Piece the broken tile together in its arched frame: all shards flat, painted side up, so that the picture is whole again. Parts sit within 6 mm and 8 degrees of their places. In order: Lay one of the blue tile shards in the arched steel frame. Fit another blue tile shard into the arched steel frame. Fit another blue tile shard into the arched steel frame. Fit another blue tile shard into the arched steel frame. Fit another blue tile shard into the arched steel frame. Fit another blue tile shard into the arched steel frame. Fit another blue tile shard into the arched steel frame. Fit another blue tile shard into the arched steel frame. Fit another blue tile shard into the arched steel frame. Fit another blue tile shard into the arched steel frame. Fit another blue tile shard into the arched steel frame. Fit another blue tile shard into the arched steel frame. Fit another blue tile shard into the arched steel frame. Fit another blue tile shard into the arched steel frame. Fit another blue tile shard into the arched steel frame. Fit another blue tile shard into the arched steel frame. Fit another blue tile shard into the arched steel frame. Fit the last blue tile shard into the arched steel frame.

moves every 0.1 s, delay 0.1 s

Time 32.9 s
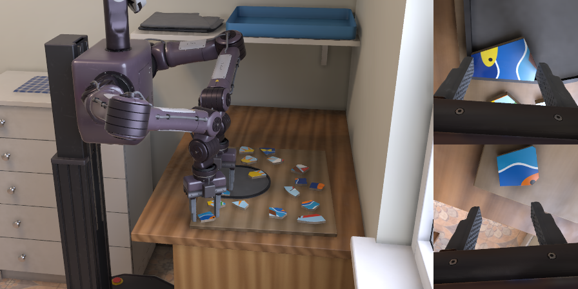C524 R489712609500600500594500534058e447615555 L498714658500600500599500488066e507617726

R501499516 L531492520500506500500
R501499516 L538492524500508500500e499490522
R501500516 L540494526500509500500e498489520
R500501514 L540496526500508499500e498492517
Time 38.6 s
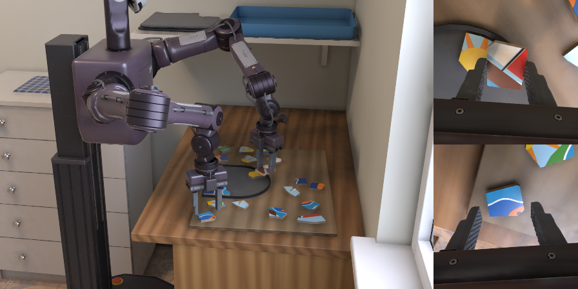C524 R490713619500600500594500534058e457613560 L534709680501600500563500422043e506610742

L458502476500509501500e501501483
L462504478500508500500e501502483
L472506484499506500500e501504486
L483506491499504501500
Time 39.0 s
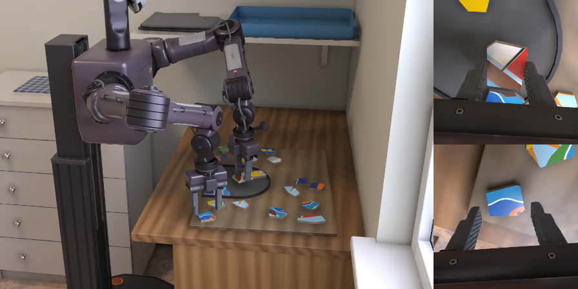C524 R490713619500600500594500534058e457613560 L516710668500600501552500415043e506610735

L492504497
hold
hold
hold
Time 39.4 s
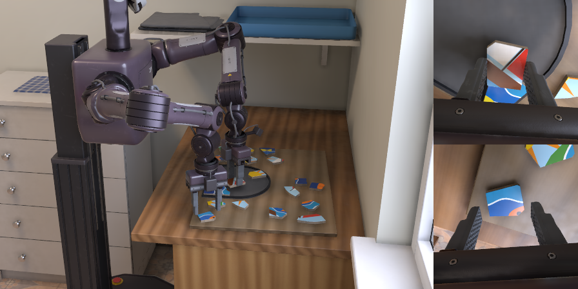C524 R490713619500600500594500534058e458613560 L511712666499600500549500413043e507612733

R500505499 L500503501500500499500
R501510498499501500500 L501507501
R501510498 L501508501
R500507500500500500500 L500507501500499500500
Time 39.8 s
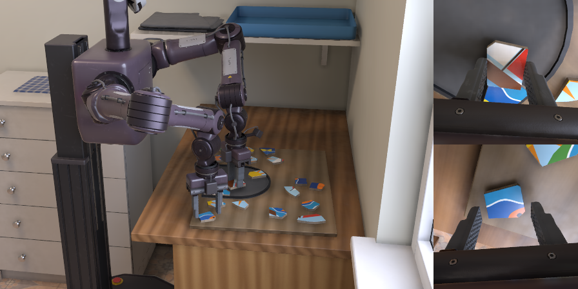C524 R490716618500600500594500533058e458614561 L512714666500600500549500413043e507613732

R499504501 L499505501
R499502501500500500476 L498503501500500499510
R499500501 L498502501500500500507
L499500501500500500500
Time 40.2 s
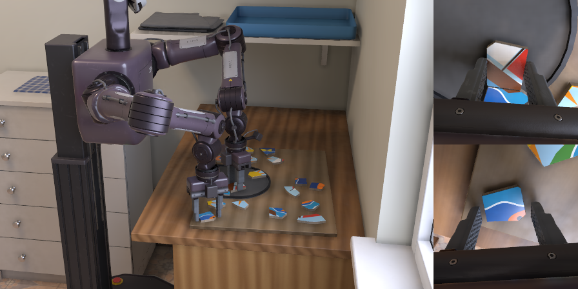C524 R490718618500600500594500534058e459615561 L512717666501600500549500413043e507614732

hold
L499499501
hold
R499498501 L499499501
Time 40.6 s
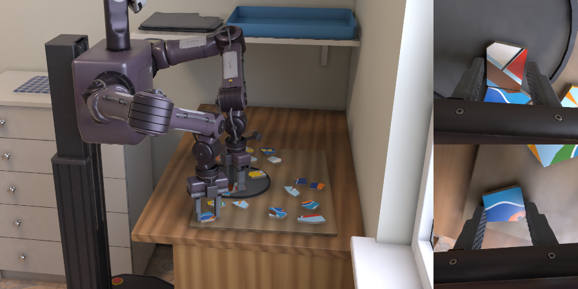C524 R490718618500600500594500534046e459615561 L512717666500600500549500413050e507614732

R499490501 L499494501
R500483503500502500500 L501488503500500500510
R501485515500510500500 L511485510
R504489530500520500500 L523485520
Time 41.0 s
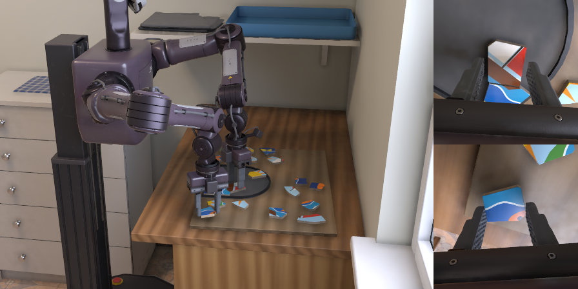C524 R491713619500600500595500530046e458614560 L513714666500600500549500413050e507613732

R507491544499529500500e537491530 L535485530
R509491553500535500500 L544486535
R509494556500538500500 L545490537
R508496555500540500500 L544494536e497496514
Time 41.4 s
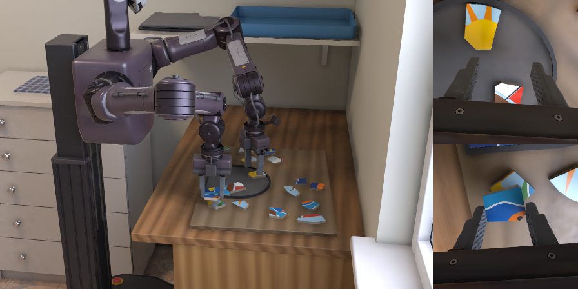C524 R495710642500600499597500477046e477611578 L532707681500600500549500413060e505609745

R508497555501540500500e532501548 L544497536e498498509
R508498555501539500500e527496551 L545499535e499502505
R508500555500539499500e523501552 L543502534e501505500
R508500556500539499500e518502553 L538504531
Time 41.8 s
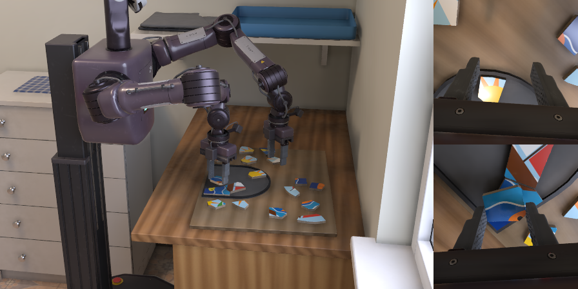C524 R499709667500600500567500426046e489611600 L552707697500600500549500413060e505609748

R509499555500539500500e513502553 L527505522
R509499554501539500500e509506551 L515506513
R507502550501537499500e505507548 L506504505e503509497
R507504545500533499500e502507545
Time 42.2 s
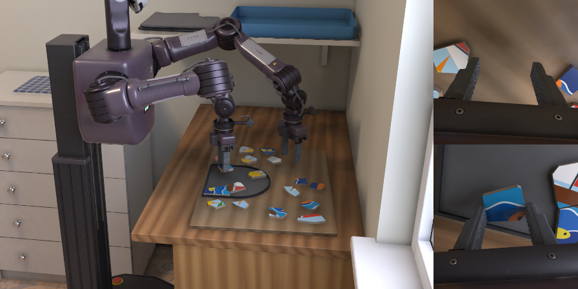C524 R503709688499600500522500402046e493612618 L561710704500600500549500413060e505610747

R505506532500524500500e500508534
R502506519501515500500 L498499499
R501503507501507499500
R500500501
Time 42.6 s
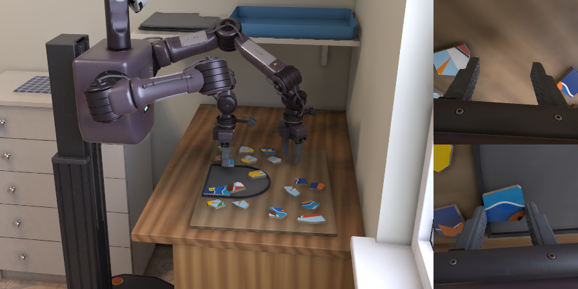C524 R505712701499600500490500401046e493615633 L561710704500600500549500413060e505612748

R499499499
hold
hold
hold
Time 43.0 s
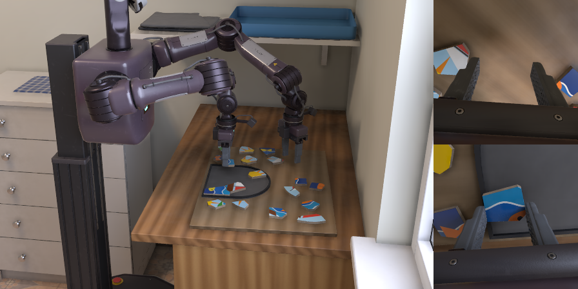C524 R505712701500600500489500401046e493616633 L561710704500600500549500413060e505612748

R499499498
R499499497 L499499498
hold
hold
hold
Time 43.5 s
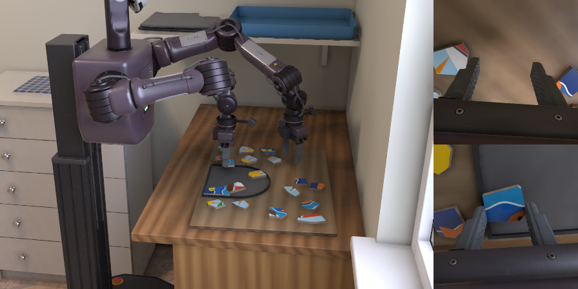C524 R505712701500600500489500401046e493615633 L561710704500600500549500413060e506612747

R499504500
R499509500500501500500
R499509500 L498499499
R499507500
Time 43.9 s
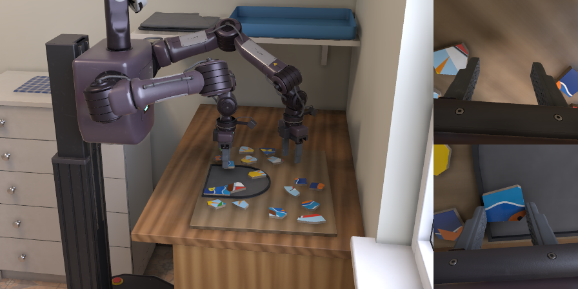C524 R505715701500600500488500401046e493617634 L561710704500600500549500413060e506612747

R499506500
R499504500500500500510
R499501500500500500507
hold
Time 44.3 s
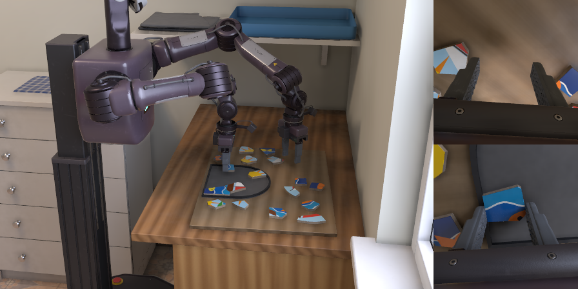C524 R505717701500600500488500401046e493619634 L560710704500600500549500413060e506612747

hold
R499498499
R499494499
R500488497500502500488
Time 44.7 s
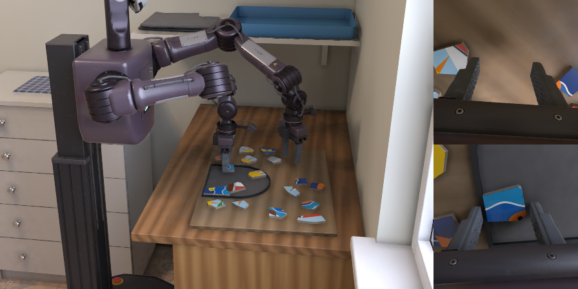C524 R505717701500600500488500401056e493619634 L560710704500600500549500413060e506612747

R507486487500509500500
R516487474500517500500
R525487462500524500500e500492469 L499499499
R530486454500530500500e497485466
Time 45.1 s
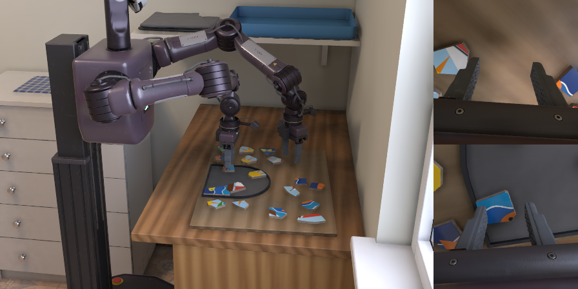C524 R510711694500600500470500405044e494615624 L560710704500600500549500413060e506612747

R532489451500533500500e496489465
R532492451500533500500e497500467
R532496451499532500500e497506471
R531499451499532500500e495498477
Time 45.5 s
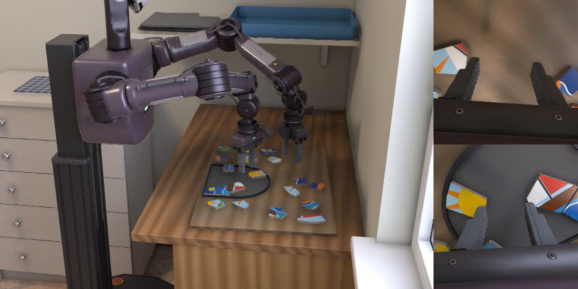C524 R525707672500600500428500431044e492613609 L561710704500600500549500413060e506612747

R531500451500533500500e495497481
R532499452500532499500e496503483
R530502454500530500500e498509487
R527504459500528500500
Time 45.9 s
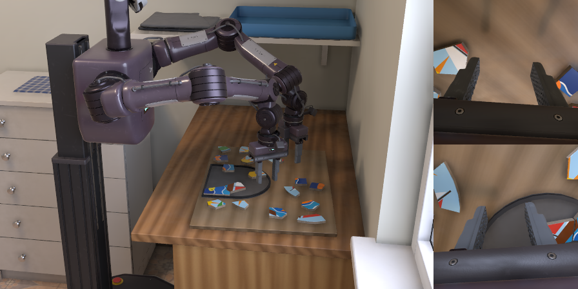C524 R540707651500600500404500473044e490613600 L560710704500600500549500413060e505612748

R519506470499520500500
R511506482499512500500
R504503492500505499500
R500501498500501499500
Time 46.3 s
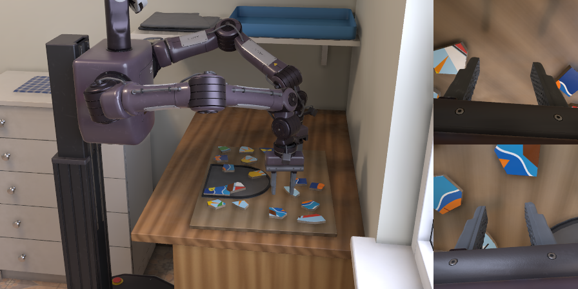C524 R547710640499600500400499499044e490616599 L561710703500600500549500413060e505612748

hold
hold
hold
hold
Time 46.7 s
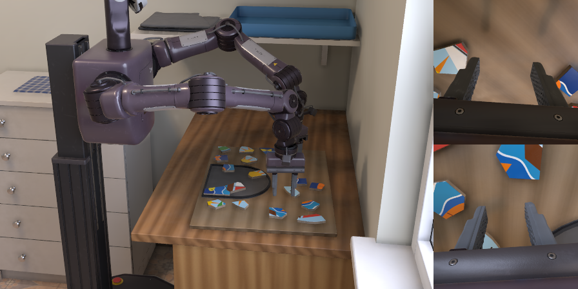C524 R548710639500600500400500500044e490616599 L561710704500600500549500413060e505612748

hold
R498499501
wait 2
R499499500
hold
B500497504
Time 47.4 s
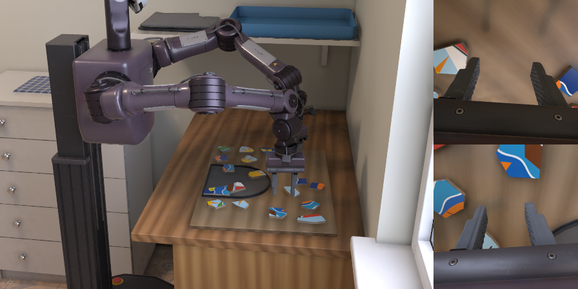C524 R548710640500600500400500500044e490616599 L561710704500600500549500413060e505612748

B498488517
B496476534
B494464549
B493456558
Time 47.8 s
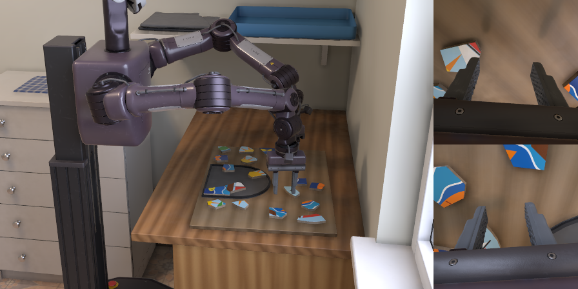C524 R549710644500600500400500491044e495616597 L555710709500600500557500418060e496611747

B493452563
B493452564
B494457559
B495465549
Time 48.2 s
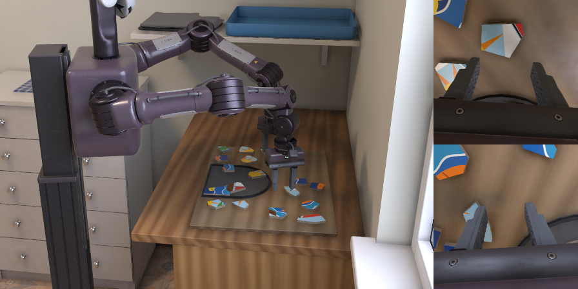C524 R548710649500600500403500474044e502616595 L544710714500600500571500429060e482612743

B496475535
B498487518
hold
hold
